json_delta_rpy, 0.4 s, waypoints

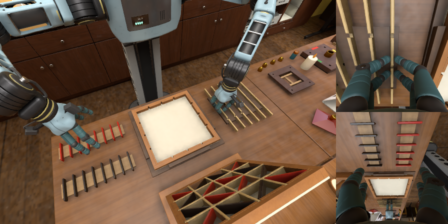R 445 -354 172, 0 30 -95, -100 1 0, 112, tips 19 -66 131, 19 66 131, -19 66 131, -19 -66 131. L 478 174 25, 0 0 -100, -1 -100 0, 7, tips 19 12 131, 19 -11 131, -19 -11 131, -19 12 131. Base. Camera 767 -214 622, -51 22 -83, 42 91 -1

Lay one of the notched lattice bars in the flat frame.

{"right": {"position": {"x": 0.1, "y": 0.7, "z": 0.2}}, "left": {"position": {"x": -0.1, "y": 1.3, "z": -0.4}, "grip": 0.02, "thumb": {"thumb_x": 0.0, "thumb_y": 1.9, "thumb_z": -0.1}, "index": {"index_x": 0.0, "index_y": 6.4, "index_z": 0.0}, "middle": {"middle_x": 0.0, "middle_y": 6.3, "middle_z": 0.0}, "ring": {"ring_x": 0.0, "ring_y": 1.2, "ring_z": 0.1}}}
